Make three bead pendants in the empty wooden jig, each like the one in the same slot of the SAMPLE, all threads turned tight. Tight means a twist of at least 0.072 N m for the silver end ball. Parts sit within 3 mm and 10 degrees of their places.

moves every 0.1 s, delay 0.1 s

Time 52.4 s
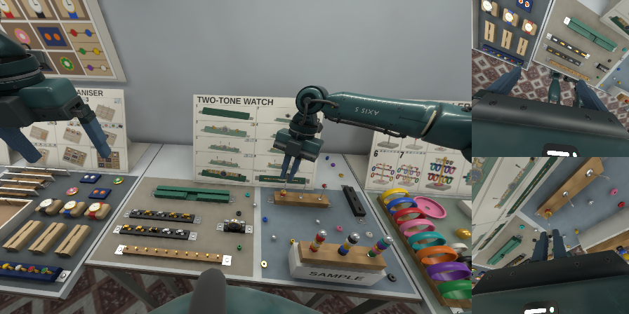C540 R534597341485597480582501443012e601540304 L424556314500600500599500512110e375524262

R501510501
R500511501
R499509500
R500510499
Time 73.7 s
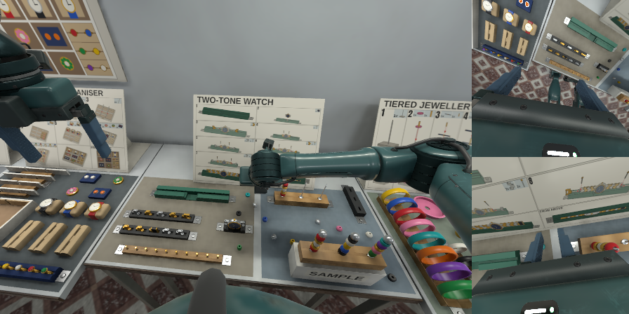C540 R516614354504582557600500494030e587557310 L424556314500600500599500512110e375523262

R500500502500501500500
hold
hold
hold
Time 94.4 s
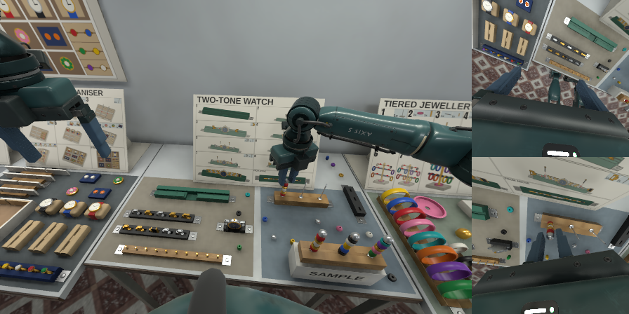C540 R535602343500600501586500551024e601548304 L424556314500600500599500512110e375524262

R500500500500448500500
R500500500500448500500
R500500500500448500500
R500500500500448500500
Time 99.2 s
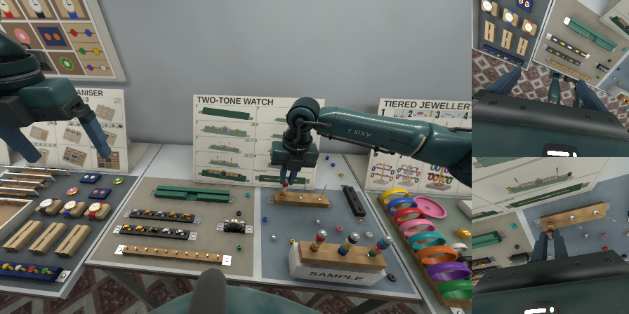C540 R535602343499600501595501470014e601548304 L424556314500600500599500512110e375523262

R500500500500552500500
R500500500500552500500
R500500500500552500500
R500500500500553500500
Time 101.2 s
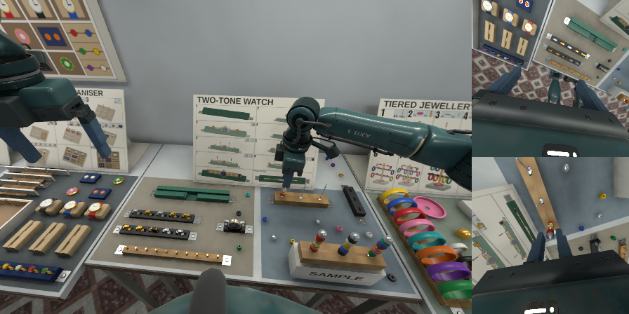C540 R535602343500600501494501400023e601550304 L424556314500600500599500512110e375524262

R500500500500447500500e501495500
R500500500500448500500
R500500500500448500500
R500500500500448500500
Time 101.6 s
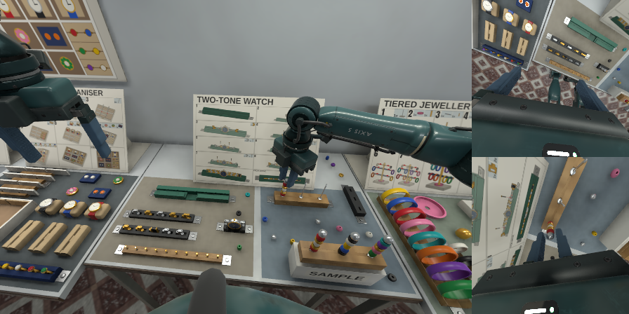C540 R535602343499600501566501425023e601549304 L424556314500600500599500512110e375523262

R500500500500448500500
R500500500500447500500
R500500500500447500500
R500500500500448500500
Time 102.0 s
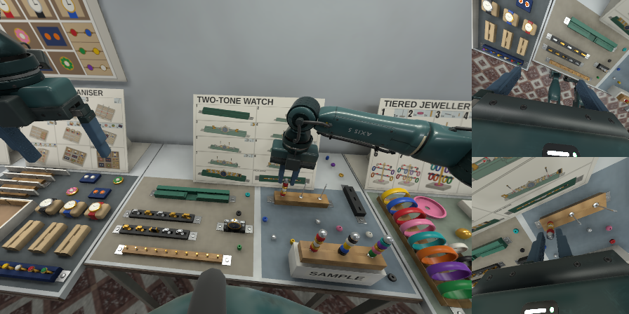C540 R535602343500600501600501495023e601549304 L424556314500600500599500512110e375523262

R500500500500448500500e502496499
R500500500500448500500
R500500500500448500500
R500500500500448500500
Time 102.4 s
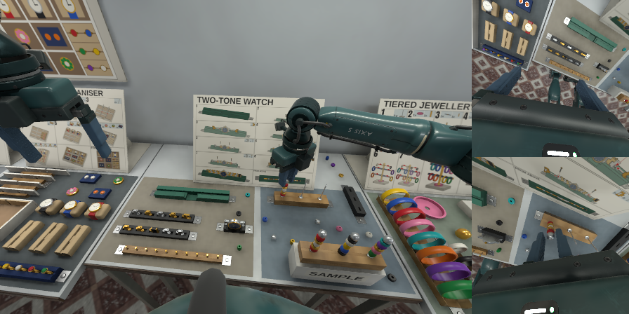C540 R535602343500600501574500567023e601548304 L424556314500600500599500512110e375524262

R500500500500447500500
R500500500500447500500
R500500500500448500500
R500500500500448500500e499496501
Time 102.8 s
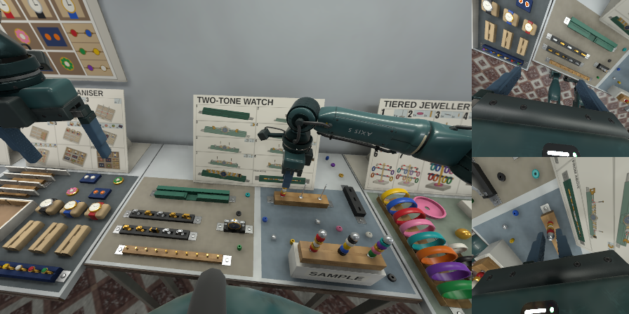C540 R535602343499600501504499600023e601548304 L424556314500600500599500512110e375524262

R500500500500448500500
R500500500500448500500
R500500500500447500500
R500500500500447500500
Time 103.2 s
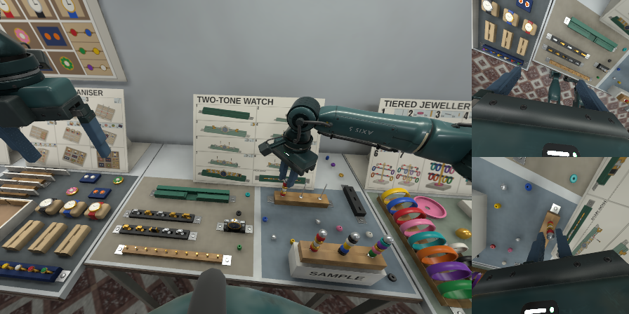C540 R535602343499600501432499574023e601547304 L424556314500600500599500512110e375523262

R500500500500448500500
R500500500500448500500
R500500500500448500500e500497500
R500500500500448500500
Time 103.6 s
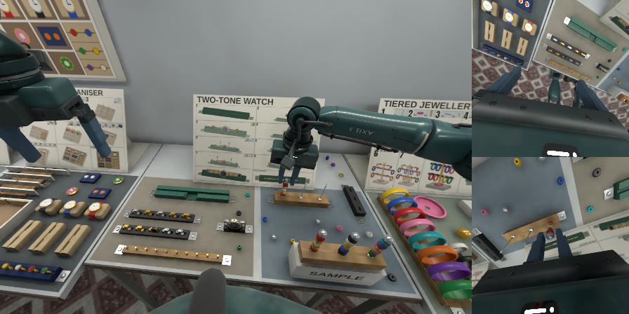C540 R535602343499600501400499504023e601546304 L424556314500600500599500512110e375523262

R500500500500448499500
R500500500500447499500
R500500500500451500500
R500500500500470500500
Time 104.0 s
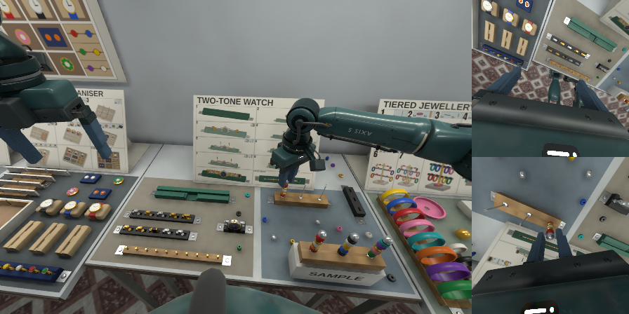C540 R535603343500600501427500432023e601547304 L424557314500600500599500512110e375524262

R500500500500489500500
hold
R500500500500500500477
hold
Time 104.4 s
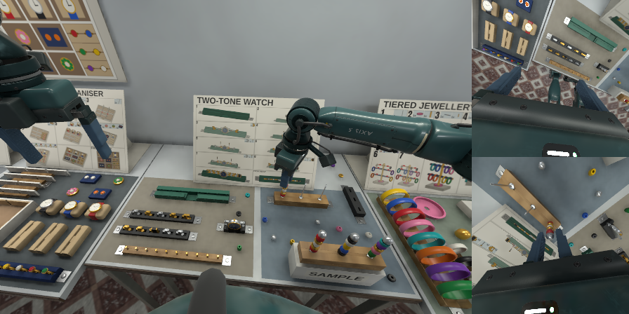C540 R535603343499600501440501420023e601547304 L424557314500600500599500512110e375524262

hold
hold
R500500500500504500500
R500500500500522500500
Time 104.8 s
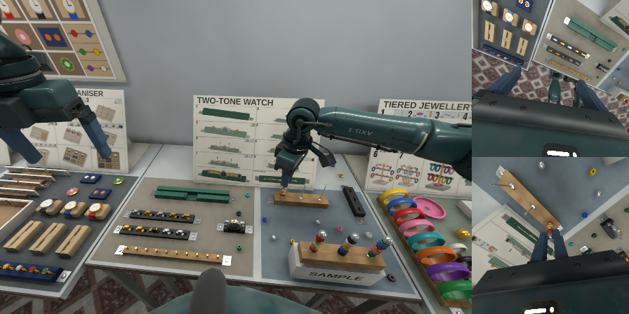C540 R535603343499600501440501420014e601547304 L424557314500600500599500512110e375524262

R500500500500542500500e499498501
R500500500500551500500
R500500500500552500500
R500500500500552500500
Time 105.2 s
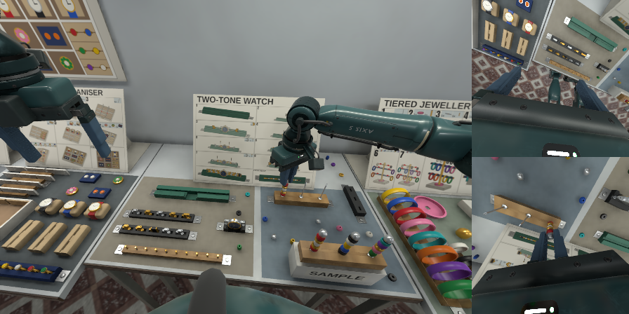C540 R535602343500600501405500470014e601546304 L424556314500600500599500512110e375523262

R500500500500552500500
R500500500500552500500
R501500500500552500500
R501500500500553500500e500498500
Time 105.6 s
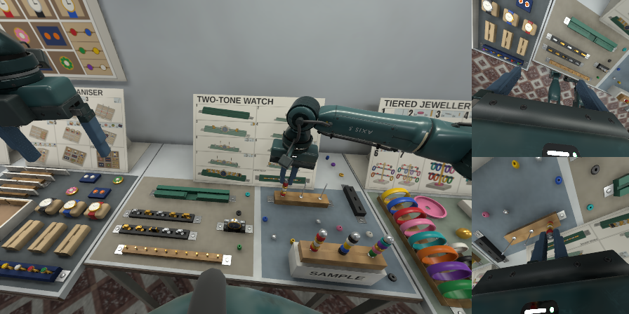C540 R535602343500600501411499546014e601547304 L424556314500600500599500512110e375523262

R500500500500553500500
R500500500500552500500
R500500500500552500500
R500500500500552500500
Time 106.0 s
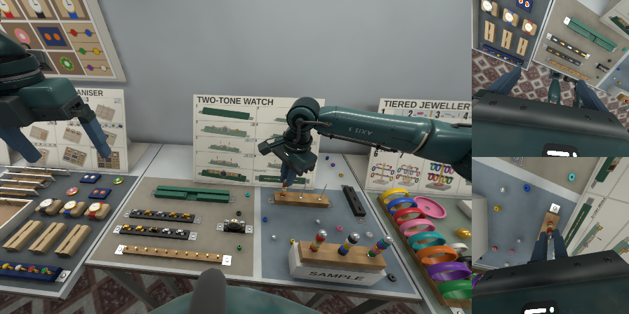C540 R535602343500600501470499595014e601547304 L424556314500600500599500512110e375524262

R500500500500552500500
R500500500500552500500
R500500500500553500500e502498499
R500500500500553500500
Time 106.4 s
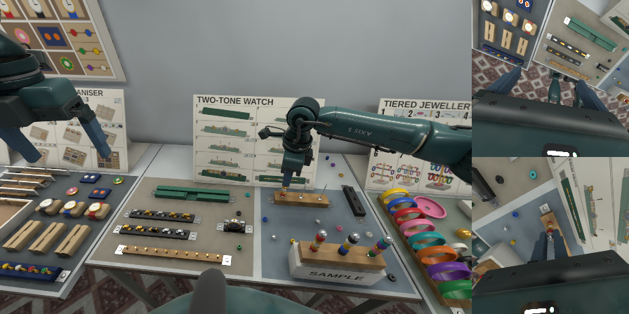C540 R535602343500600501546499589014e601547304 L424556314500600500599500512110e375524262

R500499499500552500500
R500499500500552500500
R500500500500552500500
R500500500500552500500
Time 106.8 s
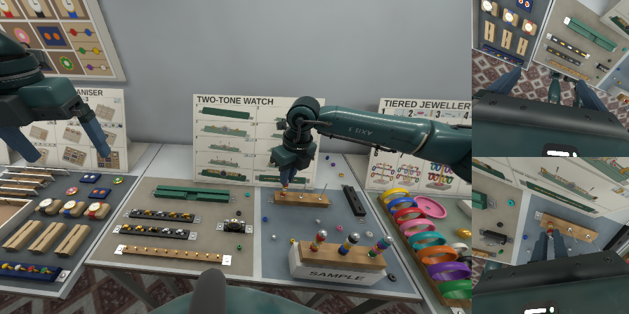C540 R535602343500600501596500529014e601548304 L424556314500600500599500512110e375523262

R500500500500552500500
R500500500500553500500
R500500500500553500500e500500500
R500500500500552500500
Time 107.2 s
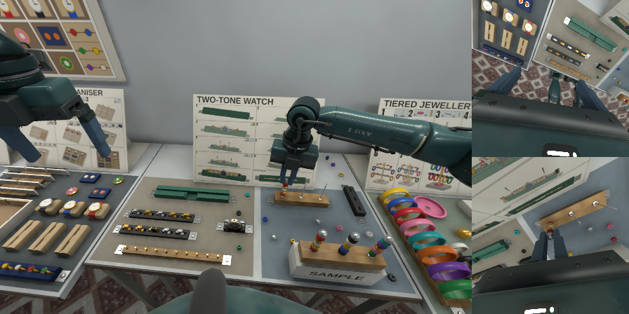C540 R535602343499600501588501453014e601549304 L424556314500600500599500512110e375523262

R500500500500552500500
R500500500500552500500
R500500500500552500500
R500500500500553500500e500499500
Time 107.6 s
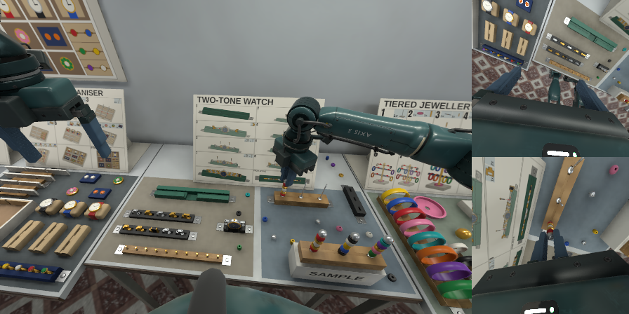C540 R535602343499600501529501404014e601550304 L424556314500600500599500512110e375524262

R500500500500549500500
R500500500500530500500
R500500500500511500500
hold
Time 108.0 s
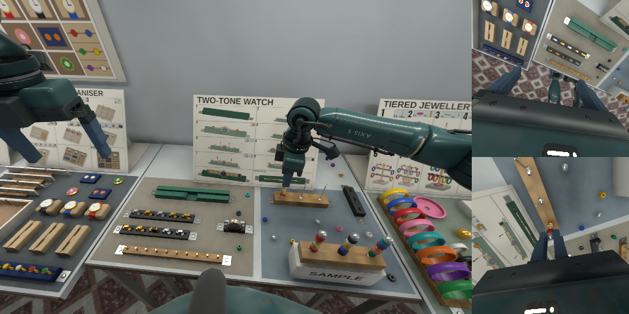C540 R535603343499600501473501404014e601550304 L424557314500600500599500512110e375524262

hold
R500500500500500500510
hold
hold
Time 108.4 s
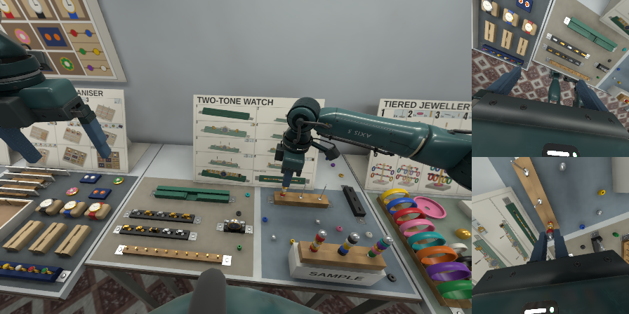C540 R535603343499600501472500404023e601550304 L424556314500600500599500512110e375524262

hold
R500500500500496500500
R500500500500478500500
R500500500500458500500
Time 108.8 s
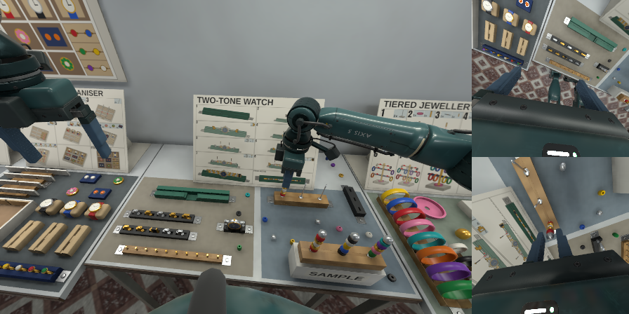C540 R535603343499600501479501402024e601550304 L424556314500600500599500512110e375524262

R500500500500449500500
R500500500501448500500
R500500500501448500500
R500499500500448499500e501495500
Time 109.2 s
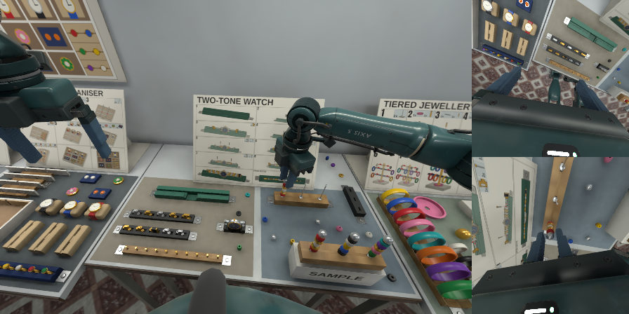C540 R535603343499600501551502414024e601550304 L424556314500600500599500512110e375524262

R500499500500448499500
R500500500500448500500
R500501500500448500500
R500500500500448500500
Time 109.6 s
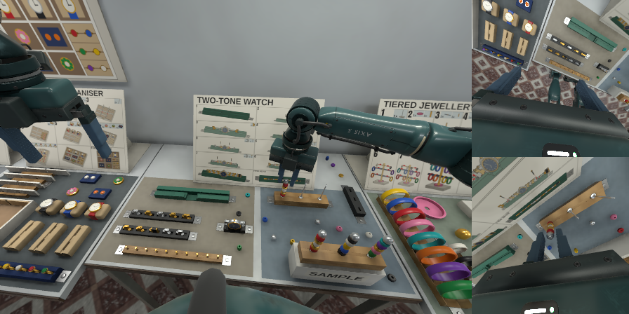C540 R535603343500600501597501475024e601549304 L424557314500600500599500512110e375524262

R500500500500447500500
R500500500500447500500
R500500500500448500500
R500500500500448500500e499496501
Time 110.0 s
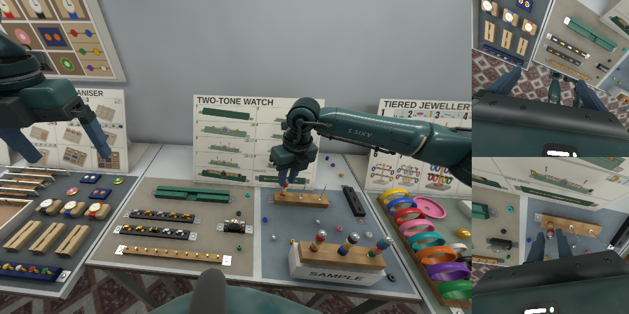C540 R535603343499600501586500552024e601549304 L424557314500600500599500512110e375524262

R500500500500448500500
R500500500500448500500
R500500500500448500500
R500500500500448500500
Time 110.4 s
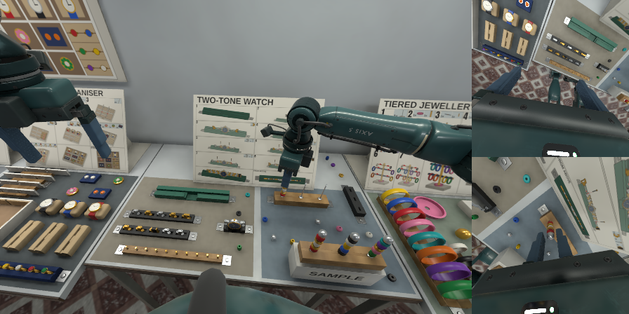C540 R535602343499600501524499597024e601547304 L424556314500600500599500512110e375524262

R500500500500448500500
R500500500500448500500
R500500500500448500500e499496501
R500500500500447499500
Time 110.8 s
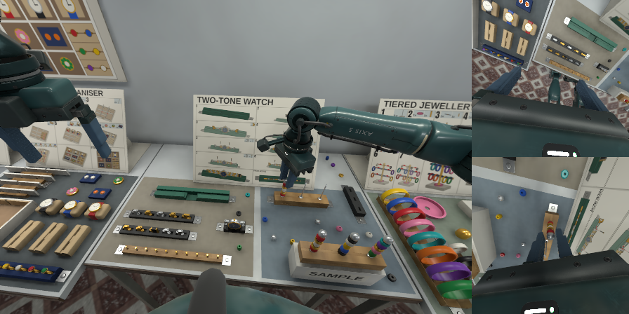C540 R535602343499600501448498586024e601547304 L424556314500600500599500512110e375524262

R500500500500447500500
R500500500500448500500
R500500500500448500500
R500500500500448500500
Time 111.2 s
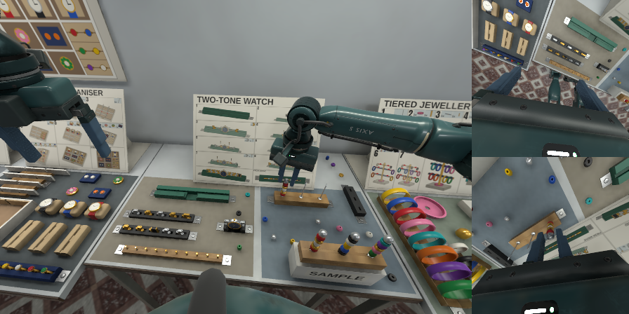C540 R535602343499600501403499524024e601546304 L424556314500600500599500512110e375523262

R500500500500448500500
R500500500500448499500e499496501
R500500500500448499500
R500500500500451500500
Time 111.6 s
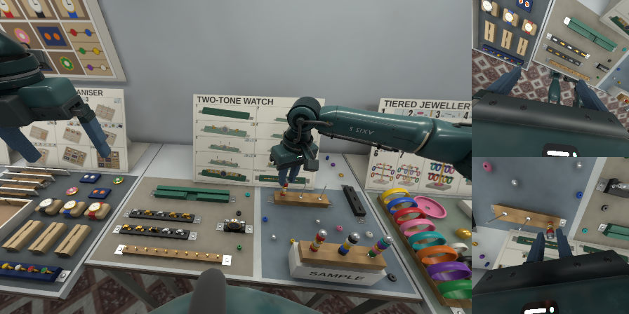C540 R535602343500600501415500448024e601545304 L424556314500600500599500512110e375523262

R500500500500469500500
R500500500500489500500
hold
R500500500500500500477
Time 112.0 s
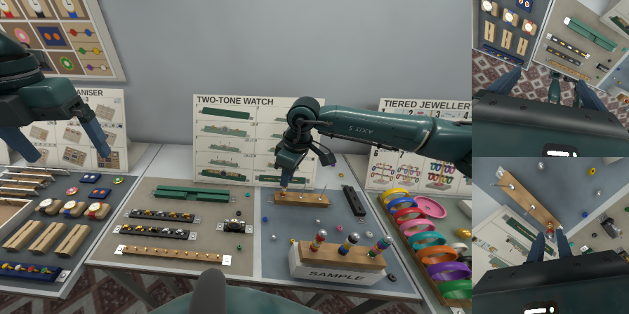C540 R535602343499600501440501420024e601546304 L424556314500600500599500512110e375523262

hold
hold
hold
R500500500500504500500
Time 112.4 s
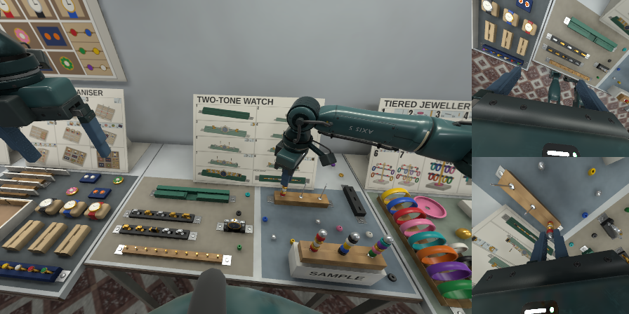C540 R535602343499600501440501420014e601546304 L424556314500600500599500512110e375523262

R500500500500522500500
R500500500500542500500
R500500500500551500500
R500500500500552500500
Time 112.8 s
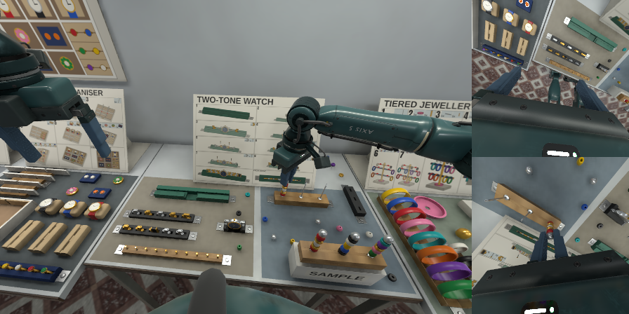C540 R535602343500600501412500452014e601546304 L424556314500600500599500512110e375523262

R500500500500552500500e500499500
R500500500500552500500
R500500500500552500500
R500500500500552500500
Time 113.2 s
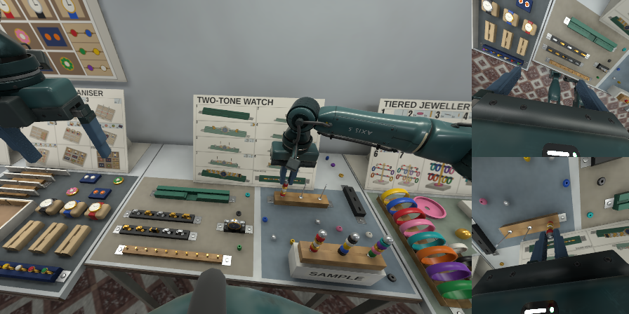C540 R535602343500600501404499528014e601547304 L424556314500600500599500512110e375524262

R501500500500553500500
R501500500500553500500e502498499
R500500500500552500500
R500500500500552500500
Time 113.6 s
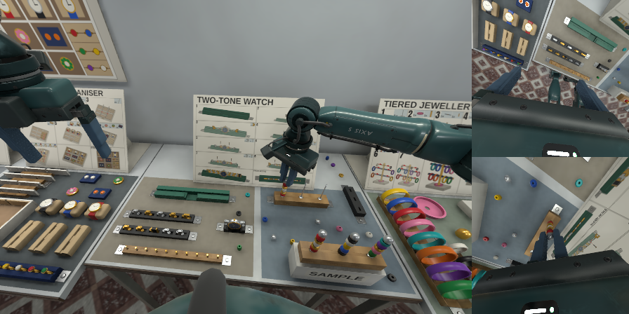C540 R535602343500600501453499588014e601547304 L424557314500600500599500512110e375524262

R500500500500552500500
R500500500500552500500
R500500500500553500500
R500500500500553500500
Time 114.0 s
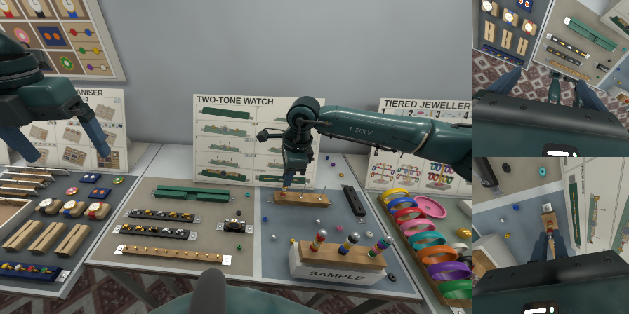C540 R535602343500600501529499596014e601547304 L424556314500600500599500512110e375523262

R500500500500552500500
R500500500500552500500e500499500
R500500500501553500500
R500500500501553500500
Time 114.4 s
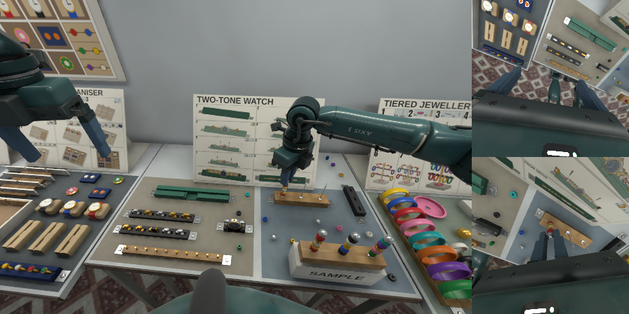C540 R535602343500600501588500547014e601548304 L424556314500600500599500512110e375523262

R500500500500552500500
R500500500500553500500
R500500500500553500500e500500500
R500500500500553500500
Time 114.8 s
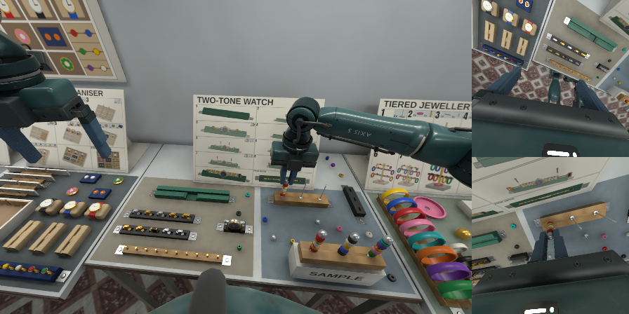C540 R535602343500600501596501471014e601549304 L424556314500600500599500512110e375524262

R500500500500553500500
R500500500500552500500
R500500500500552500500
R500500500500553500500e502499499
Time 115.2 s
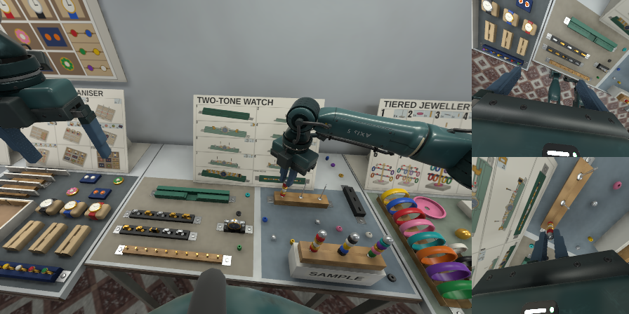C540 R535603343500600501547501412014e600550304 L424557314500600500599500512110e375524262

R500500500500553500500
R500500500500549500500
R500500500500531500500
hold
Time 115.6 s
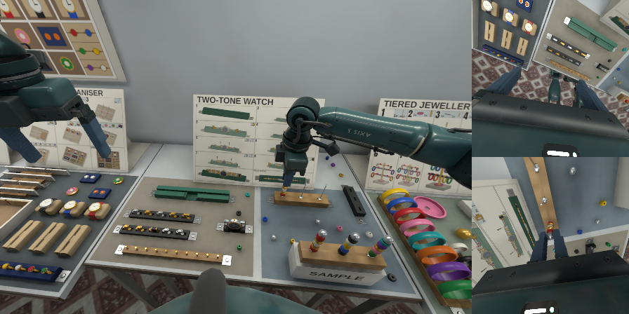C540 R535602343500600501476501403014e601550304 L424556314500600500599500512110e375523262

R500500500500502500500
hold
hold
R500500500500500500510
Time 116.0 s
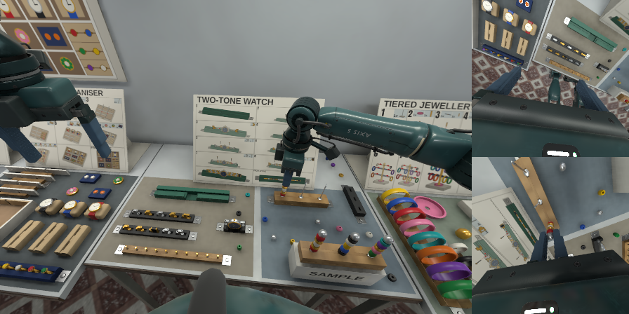C540 R535602343500600501472501404014e600550304 L424556314500600500599500512110e375523262

hold
hold
hold
R500500500500497500500
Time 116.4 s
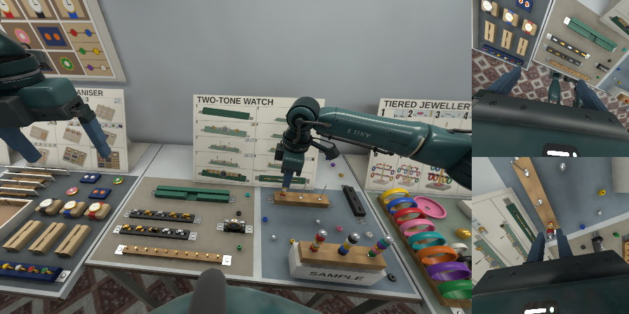C540 R535602343500600501472501404024e600550304 L424556314500600500599500512110e375523262

R500500500500482500500
R500500500500466500500
R500500500500458500500
R500500500500457500500
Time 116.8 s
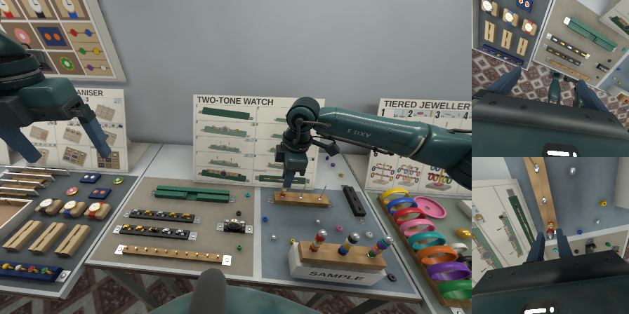C540 R535602343500600501506501400024e601550304 L424556314500600500599500512110e375523262

R500500500500457500500
R500500500500456500500e501494500
R500500500500456500500
R500500500500460500500
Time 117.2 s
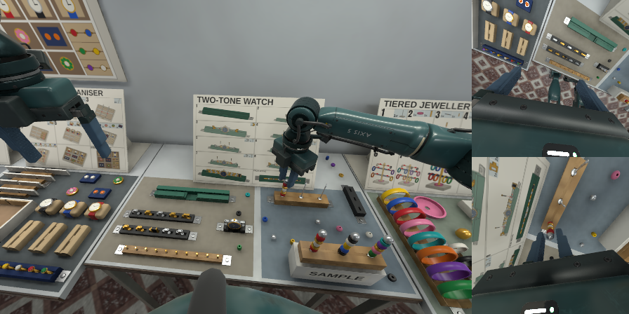C540 R535602343500600501566501425024e601548304 L424556314500600500599500512110e375524262

R500500500500475500500
hold
hold
R500500500500500500476
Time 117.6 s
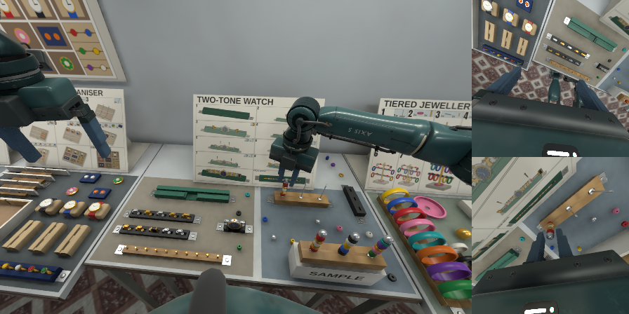C540 R535602343500600501586501448024e601548304 L424556314500600500599500512110e375523262

hold
hold
hold
R500500500500503500500
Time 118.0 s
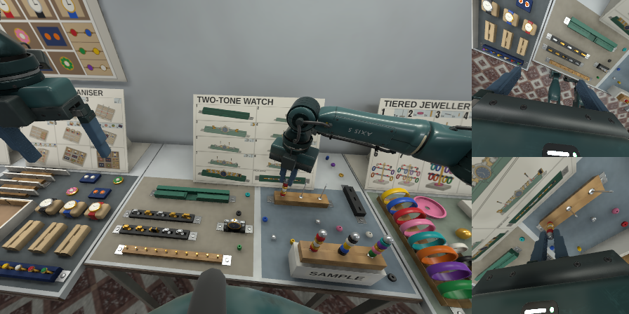C540 R535602343500600501586501448014e601548304 L424556314500600500599500512110e375523262

R500500500500517500500
R500500500500532500500
R500500500500539500500
R500500500500538500500
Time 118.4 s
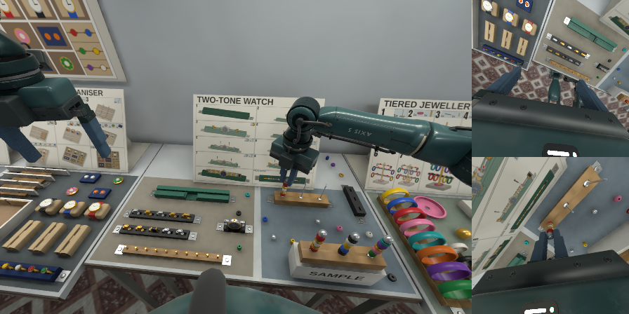C540 R535602343500600501565501424014e601549304 L424556314500600500599500512110e375523262

R500500500500524500500
R500500500500509500500
hold
hold
